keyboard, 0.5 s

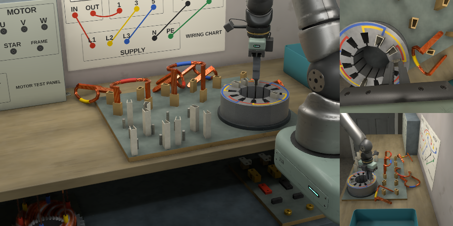R 249 614 1594, 0 100 0, 18 0 98, 9. Base. Camera 1532, -1 42 91, 100 2 0

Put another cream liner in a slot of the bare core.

> a60 r14 s76 q11 z22
